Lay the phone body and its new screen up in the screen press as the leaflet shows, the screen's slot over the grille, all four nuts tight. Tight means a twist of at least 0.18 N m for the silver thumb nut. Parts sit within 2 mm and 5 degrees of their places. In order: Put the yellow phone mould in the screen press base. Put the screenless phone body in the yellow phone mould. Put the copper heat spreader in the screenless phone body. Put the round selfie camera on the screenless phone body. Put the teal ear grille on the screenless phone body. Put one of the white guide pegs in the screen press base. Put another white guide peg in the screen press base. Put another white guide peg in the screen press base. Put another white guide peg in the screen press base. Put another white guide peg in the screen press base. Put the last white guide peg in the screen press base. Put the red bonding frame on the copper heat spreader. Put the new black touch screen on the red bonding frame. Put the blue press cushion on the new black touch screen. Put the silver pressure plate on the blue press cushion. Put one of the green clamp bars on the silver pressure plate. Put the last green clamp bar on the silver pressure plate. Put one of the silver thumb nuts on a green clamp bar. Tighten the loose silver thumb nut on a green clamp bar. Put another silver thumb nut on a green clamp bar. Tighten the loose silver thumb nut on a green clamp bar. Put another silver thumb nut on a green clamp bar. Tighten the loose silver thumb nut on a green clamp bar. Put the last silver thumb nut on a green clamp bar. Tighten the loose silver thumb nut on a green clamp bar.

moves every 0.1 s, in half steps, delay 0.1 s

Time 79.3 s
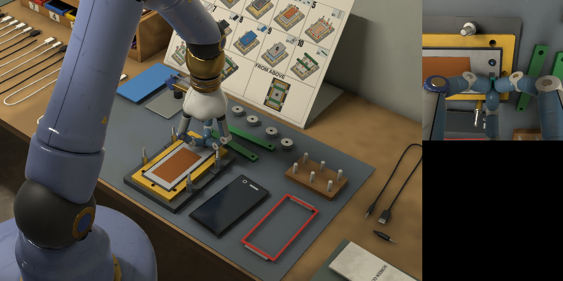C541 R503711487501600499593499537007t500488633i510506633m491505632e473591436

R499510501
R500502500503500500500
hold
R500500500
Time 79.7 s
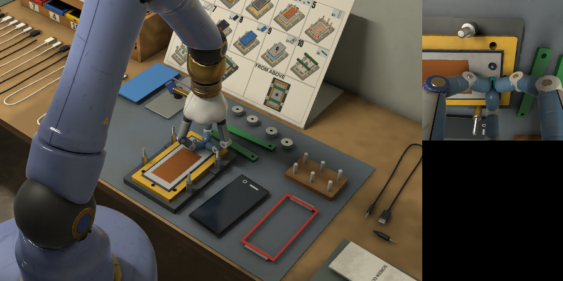C541 R503712487501600500593499537007t500488633i510506633m491505632e474592437

Ri499498499m501500500
Rt500501500i500499500m501500500
Rt500499500i501500500m499500500
Rt500498500i501501500m498501500
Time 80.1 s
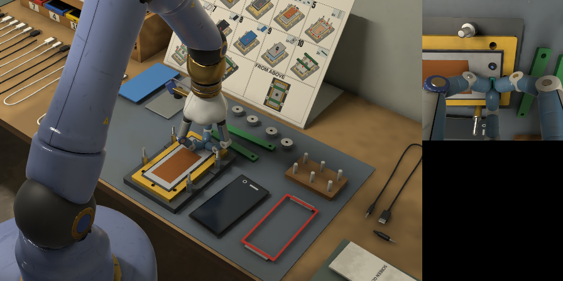C541 R503712487501600500593499537007t500488633i510506633m491505632e474592437

Rt500497500i502501500
Rm497502500
hold
hold
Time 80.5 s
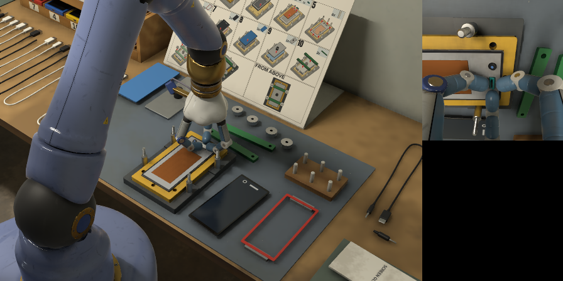C541 R503712487501600500593499537012t500486633i512507633m489506632e474592437

R500498500
R500486500
R500474500i501500500
R500470500
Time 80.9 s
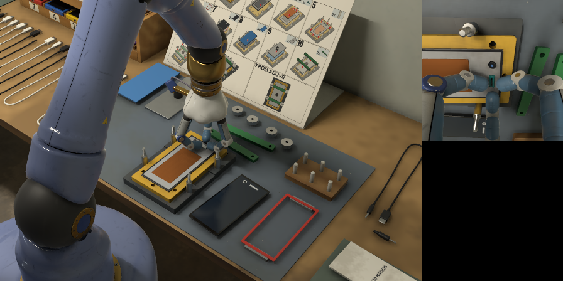C541 R503711487501600500593499537013t500485633i512507633m488507632e474592436

R500476500
R500486500
hold
hold
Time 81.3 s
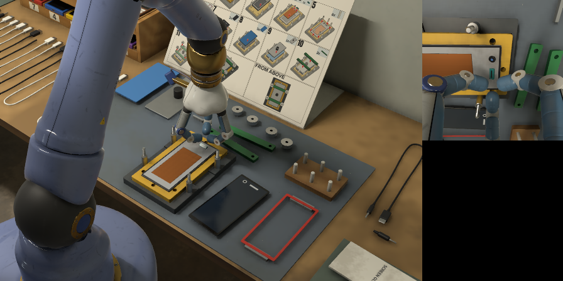C541 R503706487501600501593499537013t500485633i513507633m488507632e472590434

hold
R503502503500490500500
R503504506501478499500
R504506507503470497500
R504508510502466496500
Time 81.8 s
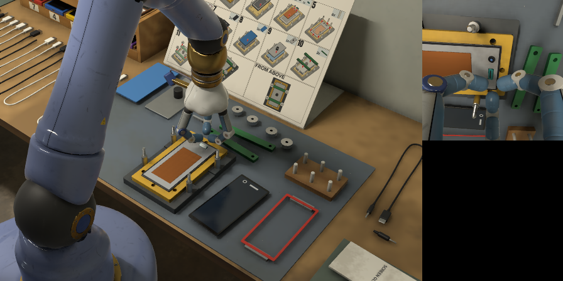C541 R504707488501600501590499544013t500485633i513507633m488507632e473590434

R505508512502464496500
R505508512503464494500
R504508510504466496500
R503508509503468497500
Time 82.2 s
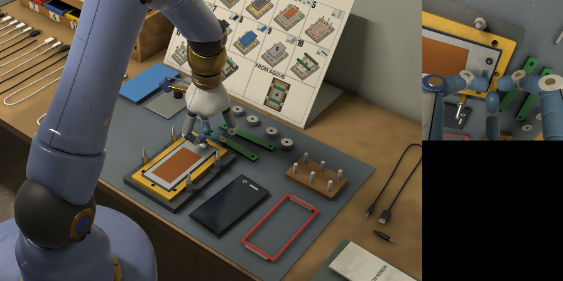C541 R504708490503600502578496563013t500485633i513507633m488507632e475591435

R503512506501476499500
R503514503500488497500
R501510501
R500506500
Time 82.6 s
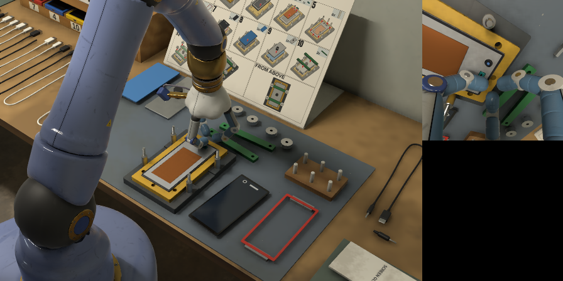C541 R505711491504600505564494577013t500485633i513507633m488507632e476592436

R499504499
R499504499
hold
R500500500t500499500
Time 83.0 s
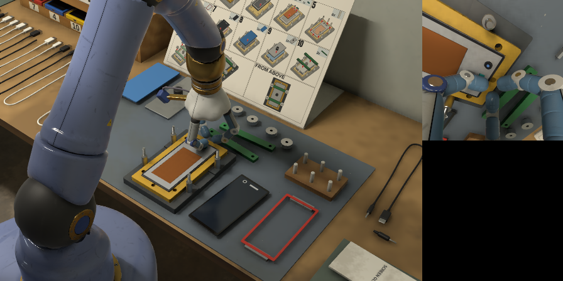C541 R505712492505600505563493577013t500486632i513507633m488507632e476593436

R500488500
R500476500
R500470500
R500474500500498500500
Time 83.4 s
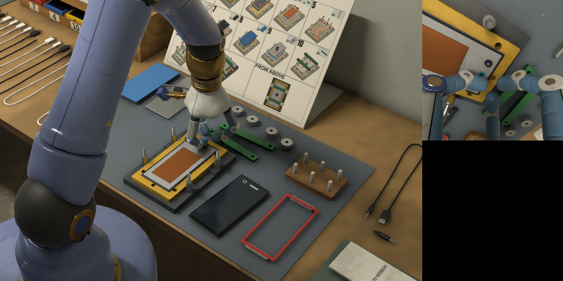C541 R505711492505600505563493577014t500485633i513507633m488507632e476592435

R500484500
hold
hold
hold
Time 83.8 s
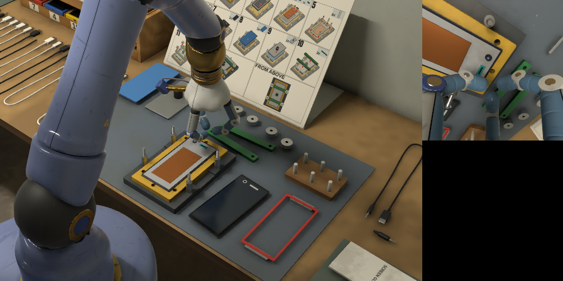C541 R505706492505600505563493578014t500485633i513507633m488507632e475590433

R493506507
R485512514
R481516518
R481518518
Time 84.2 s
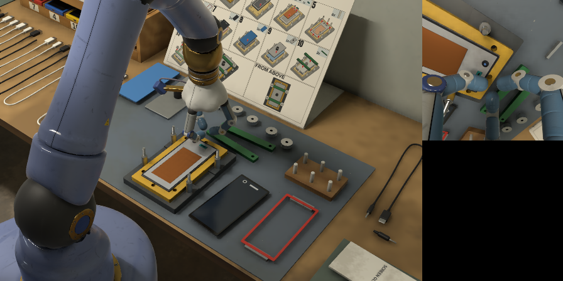C541 R503708493505600505563493578014t500485633i513507633m488507632e475591435

R487518512501502501500
R494514505
R497510500
R499506499
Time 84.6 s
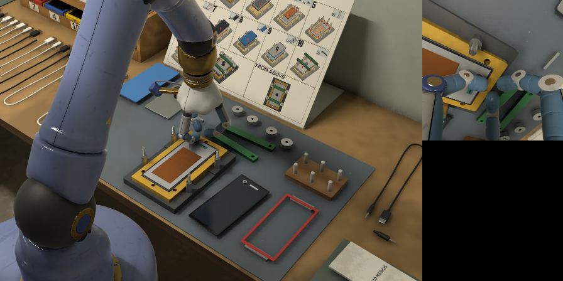C541 R501711496505600505564493577014t500485633i513507633m488507632e475593438

R500504500
R500504500
hold
R499498499
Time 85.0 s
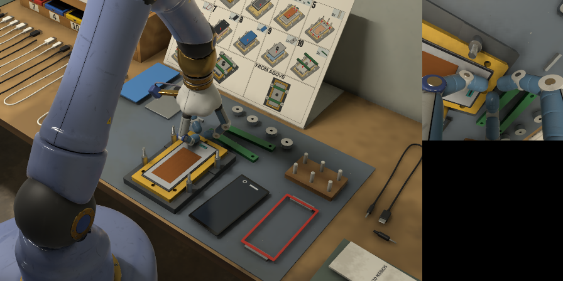C541 R501712496505600505563493577013t500485632i513507633m488507632e475593438

R500488500
R500476500
R500470500
R500474500
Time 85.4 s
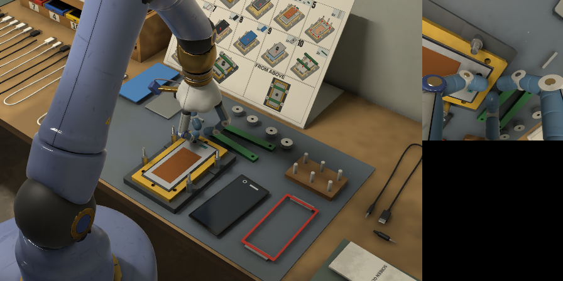C541 R501709496505600505563493577014t500485632i513507633m488507632e474592437

R500486500
hold
hold
Rm499501501
Rt500492507i507504506m492505507
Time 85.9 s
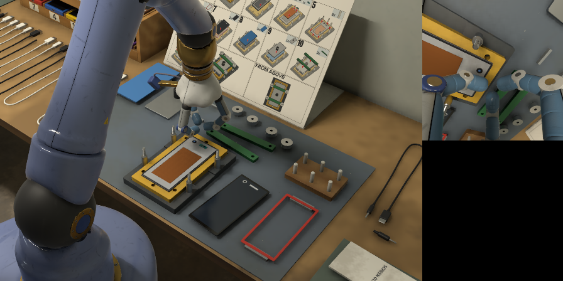C541 R501707496505600505564493577014t500485632i513507633m488507632e473591435

Rt500476514i524514515m475515516
Rt500451515i543525515m457525515
Rt500447507i544526507m456525507
Rt500463500i535520499m465520499
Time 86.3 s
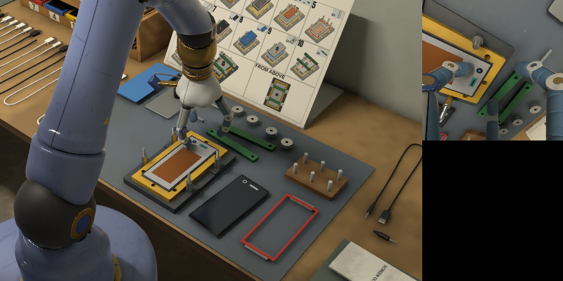C541 R501707496505600505563493577088t500447649i545526650m455526650e473591435

Rt500480497
Ri508505498
Rm498501499
hold
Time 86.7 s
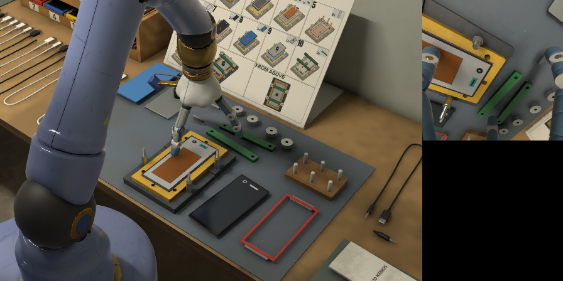C541 R501707496505600505563493577142t500418647i570541647m429541647e473591435

R500498500t500506500i498499500m502499500
R500494500t500512500i493496500m507496500
R501488499t500511500i491494500m510495500
R501480499t500509499i491495499m509495499
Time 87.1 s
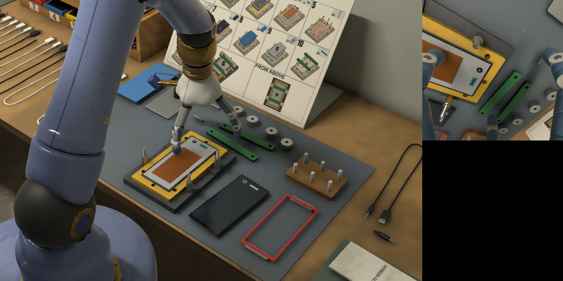C541 R501706496505600505563493577134t500427647i565538647m434538648e473591435

R501472499500498500500t500506499i491495499m508495499
R506468497t500505499i491495499m509495499
R513466493t500505500i490494500m510494500
R522468491500498500500t500506500i489494500m510494500
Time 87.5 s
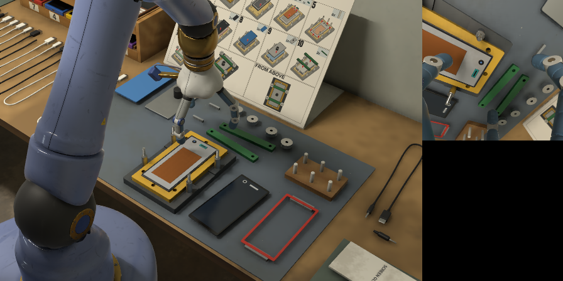C541 R501700495505600505563493578110t500436646i554531646m446531646e472589432

R529474487t500507500i489494500m511494500
R539482483497496500500t500508500i489494500m510494500
R546488479496496501500t500508500i489494500m510494500
R549494476499494501500t500508500i490494500m510494500
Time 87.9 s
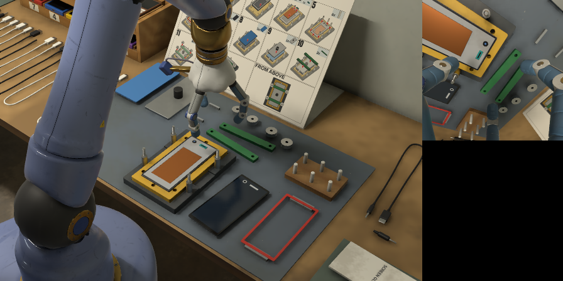C541 R508695492504600504561494579084t500445646i540524646m459524647e473588429

R550496475499494501500t500508500i490494500m510494500
R552494476499494501500t500510500i490494500m510494500
R552494476497496500500t500512500i490494500m511494500
R553496475497496500500t500512500i490494500m511494500
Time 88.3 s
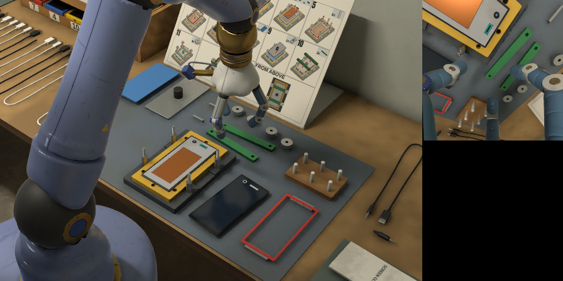C541 R517694487503600504558495581061t500454646i530517647m469518647e477588427

R553496475497494500500t500512500i490494500m511494500
R553496475499494501500t500512500i496497500m505497500
R553494475499494501500t500511500i496497500m505497500
R552494473499494501500t500511500e529510490
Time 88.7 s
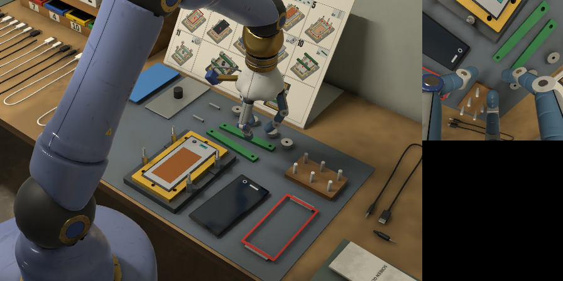C541 R530693481502600502554497584032t500472646i519511647m481511647e482590426

R552496476497496500500t500507498i488493495m512493495e529510490
R549498476497496500500t500501500i499500500m501499500
R547502478499496501500t500503499i497499498m503498498
R542510480499496501500t500514495i486492492m514492492
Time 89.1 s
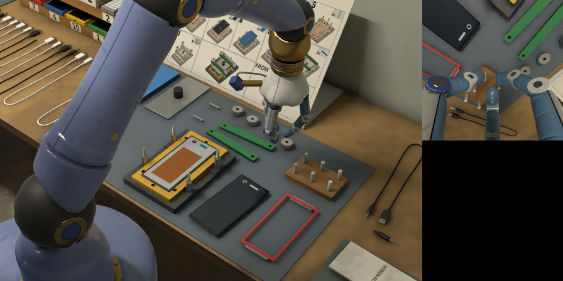C541 R540692476501600500551499586018t500479646i513507645m487507645e488592425

R536518483500496500500t500500501i503502501m497502501
R527526488t500497502
R519532491499498499500
R512534495t500498501
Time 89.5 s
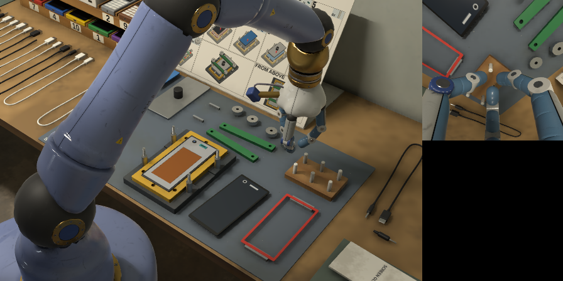C541 R547697473500600500549500587017t500482646i514508645m486508645e493595424

R506532497m498501501
R501526499
R499522499
R500516500
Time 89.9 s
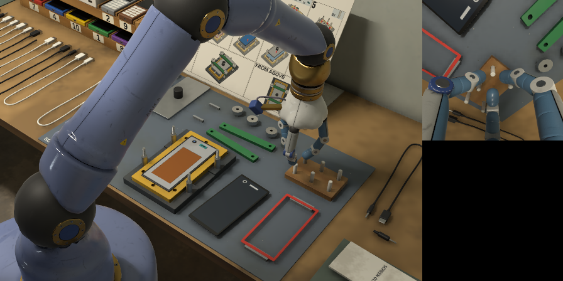C541 R548703472501600499549500587022t500481647i516510646m484509647e496598426

R500510500
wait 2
R500500500
hold
R500502500t500503500i499499501m503499500
R500510500t500505500i497498501m504497500
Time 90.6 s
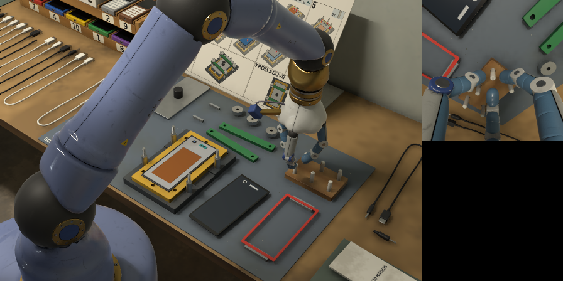C541 R548705472501600499549500587022t500481647i516510646m484509647e496599427

R501520501t500505500i496498500m505497500
R501522501501498501500t500505500i495497500m505497500
R500520500t500505500i495497500m505497500
R500512497500500500500t500505500i495497500m505497500
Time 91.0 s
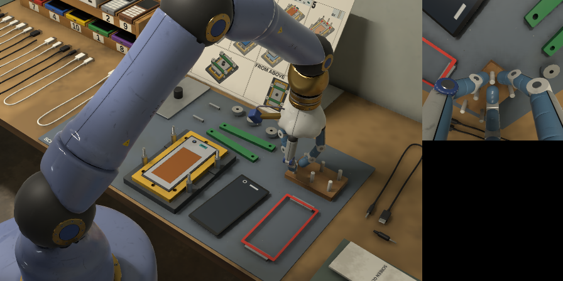C541 R548709472500600500549500587012t500487647i513507647m488507647e498600427

R500504500t500505500i495497500m505497500
Rt500502499i496498498m504498498
Rt500506496i490494494m510495494
Rt500511493i485491489m515491489
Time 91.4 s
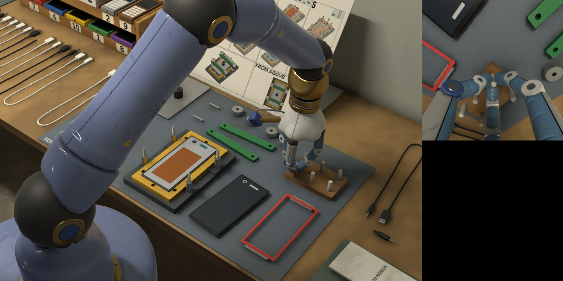C541 R548710472500600500549500587005t500490647i510506648m491505648e498601428

Rt500513492i483491488m517491488
Rt500512493i484491489m516491489
hold
R500496500t500511494
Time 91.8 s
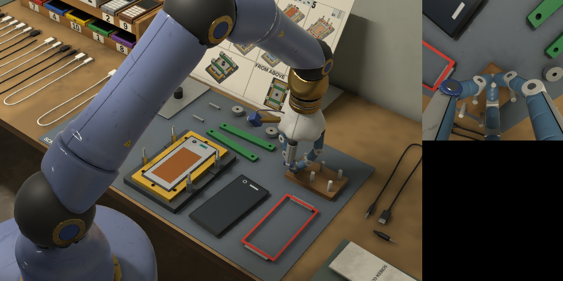C541 R548710472500600500549500587002t500491646i509505646m492504646e498601428

R499484499
R496466501
R478452509500498500500
R458448517500496500500
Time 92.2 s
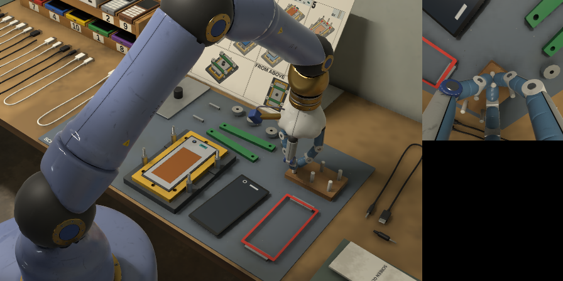C541 R548708472500600500549500587002t500491646i509505646m492504646e497599427

R433462527500494500500
R411480537500492500500
R397490542499490501500
R394490542499488501500
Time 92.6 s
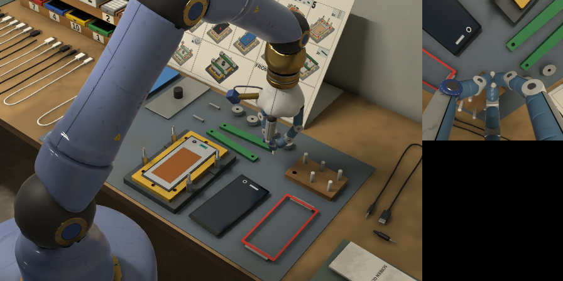C541 R535699478501600500545500589002t500491646i509505646m492504646e488593426

R394490542500488500500
R395492543501490501500
R395492543500490503500
R400496542499490501500
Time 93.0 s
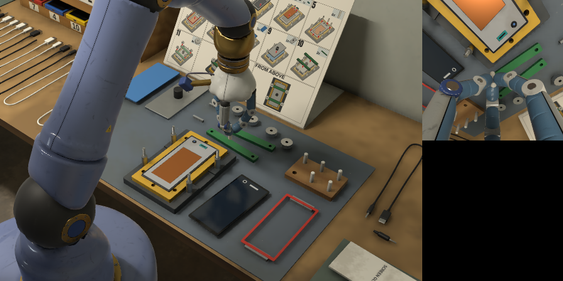C541 R513697487501600500538500593002t500491646i509505646m492504646e478589428

R417510534500492500500
R435524528501494501500
R463530516
R483528505
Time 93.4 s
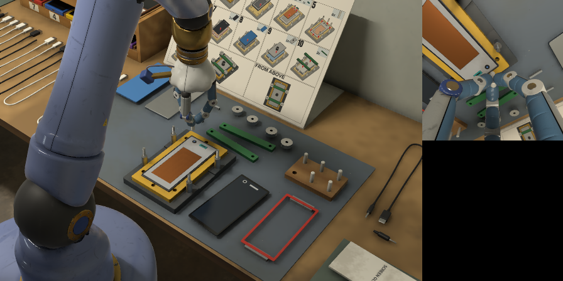C541 R495699495501600500532500595002t500491646i509505646m492504646e473589432

R497516500
R500506500500498500500
hold
hold
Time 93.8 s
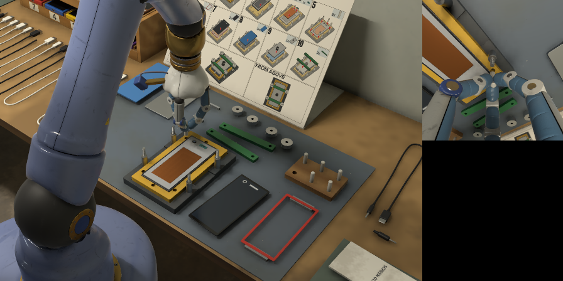C541 R493703495500600500532500595002t500491646i509505646m492504646e473590434

R501504499504500504500i484492490
R503512497508502506500
R503514497
R500512500501500501500
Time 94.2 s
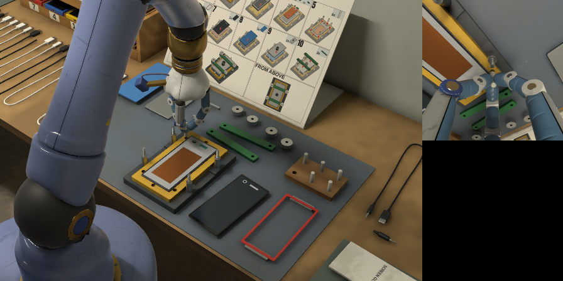C541 R493704495499600502531499595002t500491646i509505646m492504646e474590433

R500512500
R500512500
R500508500
R500504500
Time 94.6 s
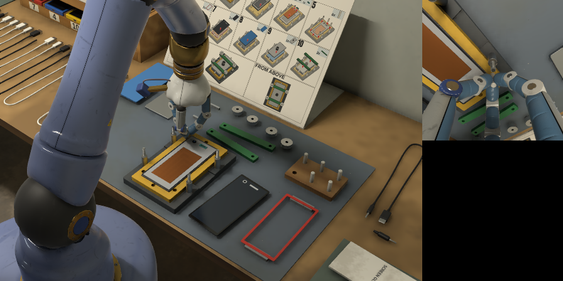C541 R493707495498600503531498595002t500491646i509505646m492504646e475591434

hold
hold
Rt500508496i488494493m513493492
Rt500503499i496498498m504498498
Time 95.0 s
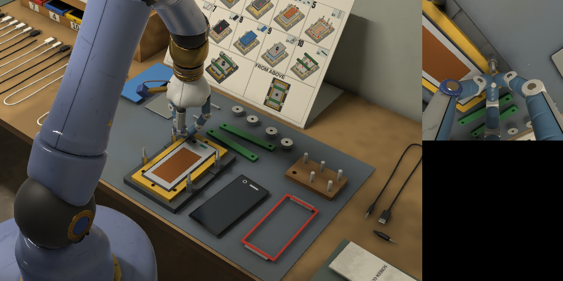C541 R493708495498600503531498595002t500491646i509505646m492504646e476591435

Rt500499500i501500500m499500500
Ri501501500m499501500
Rt500498499i501501499m499501499
Rt500498499i501501499m498501499
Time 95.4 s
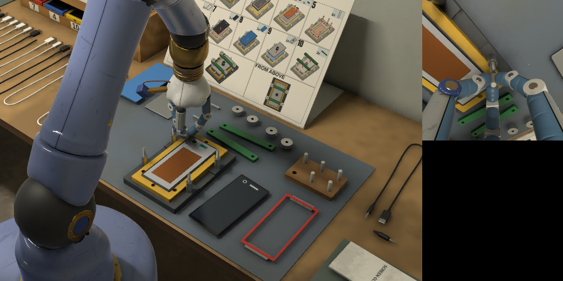C541 R493707495498600503531498595006t500490646i511506647m491505647e476591435

Rt500494500i505503500m494503500
Rm494503500
Rt500496501
hold
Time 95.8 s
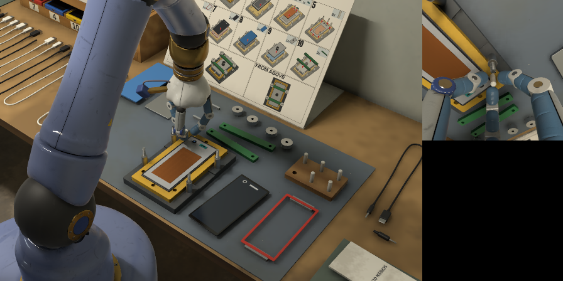C541 R493707495498600503531498595016t500484646i514508646m486507646e476591435

R500498500t500499500
R500486500t500499500
R500476500
R500474500
R500478500
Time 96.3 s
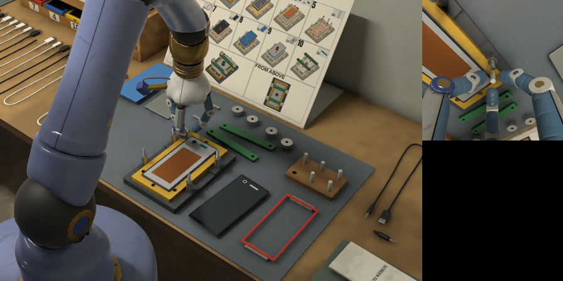C541 R493706495498600503531498595020t500483646i516509647m484508646e475590433

R500486500
hold
hold
hold
